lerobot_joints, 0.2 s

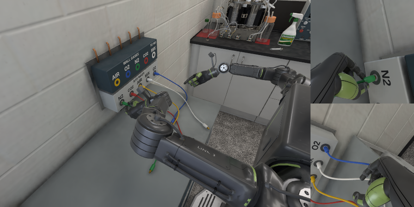R joints 17 70 -21 99 99 -35 80, 537 -326 130, 38 91 -18, 70 -41 -58, 17, tips 15 25 124, 15 69 125, 6 44 74, -10 40 66, -21 39 60. L joints 101 11 -119 82 -135 70 36, 677 49 156, 90 -34 -28, -13 -82 56, 0, tips 15 -40 124, 15 -62 125, 6 -44 68, -10 -40 60, -21 -40 54. Torso joints 417. Base. Camera 191 441 694, 47 -59 -66, -80 -59 -4
{"right_j1.pos": 17.1, "right_j2.pos": 70.1, "right_j3.pos": -20.8, "right_j4.pos": 98.6, "right_j5.pos": 99.5, "right_j6.pos": -34.7, "right_j7.pos": 80.4, "right_grip.pos": 18, "right_thumb_x.pos": 15.5, "right_thumb_y.pos": 24.6, "right_thumb_z.pos": 124.1, "right_index_x.pos": 15.3, "right_index_y.pos": 69.3, "right_index_z.pos": 125.1, "right_middle_x.pos": 6.2, "right_middle_y.pos": 43.7, "right_middle_z.pos": 73.9, "right_ring_x.pos": -10.0, "right_ring_y.pos": 40.3, "right_ring_z.pos": 66.0, "right_little_x.pos": -21.2, "right_little_y.pos": 38.8, "right_little_z.pos": 59.9, "left_j1.pos": 100.8, "left_j2.pos": 10.6, "left_j3.pos": -118.7, "left_j4.pos": 82.2, "left_j5.pos": -135.2, "left_j6.pos": 69.6, "left_j7.pos": 35.9, "left_grip.pos": 0, "left_thumb_x.pos": 15.2, "left_thumb_y.pos": -39.6, "left_thumb_z.pos": 123.7, "left_index_x.pos": 15.2, "left_index_y.pos": -62.2, "left_index_z.pos": 125.0, "left_middle_x.pos": 6.3, "left_middle_y.pos": -44.0, "left_middle_z.pos": 67.9, "left_ring_x.pos": -9.5, "left_ring_y.pos": -40.1, "left_ring_z.pos": 59.6, "left_little_x.pos": -20.9, "left_little_y.pos": -39.7, "left_little_z.pos": 54.1, "t1.pos": 417.3, "forward.pos": 0.0, "left.pos": 0.0, "turn_left.pos": 0.0}

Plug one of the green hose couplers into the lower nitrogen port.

{"right_j1.pos": 17.2, "right_j2.pos": 70.1, "right_j3.pos": -20.8, "right_j4.pos": 98.6, "right_j5.pos": 99.5, "right_j6.pos": -34.7, "right_j7.pos": 80.3, "right_grip.pos": 17, "right_thumb_x.pos": 15.3, "right_thumb_y.pos": 24.8, "right_thumb_z.pos": 124.1, "right_index_x.pos": 15.1, "right_index_y.pos": 68.8, "right_index_z.pos": 125.1, "right_middle_x.pos": 6.1, "right_middle_y.pos": 43.0, "right_middle_z.pos": 74.1, "right_ring_x.pos": -10.1, "right_ring_y.pos": 40.2, "right_ring_z.pos": 66.4, "right_little_x.pos": -20.9, "right_little_y.pos": 38.8, "right_little_z.pos": 59.7, "left_j1.pos": 100.9, "left_j2.pos": 10.8, "left_j3.pos": -118.7, "left_j4.pos": 82.0, "left_j5.pos": -135.2, "left_j6.pos": 69.3, "left_j7.pos": 35.5, "left_grip.pos": 0, "left_thumb_x.pos": 18.2, "left_thumb_y.pos": -66.6, "left_thumb_z.pos": 110.7, "left_index_x.pos": 20.2, "left_index_y.pos": -34.2, "left_index_z.pos": 113.0, "left_middle_x.pos": 6.3, "left_middle_y.pos": -44.0, "left_middle_z.pos": 64.9, "left_ring_x.pos": -9.5, "left_ring_y.pos": -41.1, "left_ring_z.pos": 56.6, "left_little_x.pos": -20.9, "left_little_y.pos": -40.7, "left_little_z.pos": 52.1, "t1.pos": 417.3, "forward.pos": 0.0, "left.pos": 0.2, "turn_left.pos": 0.0}
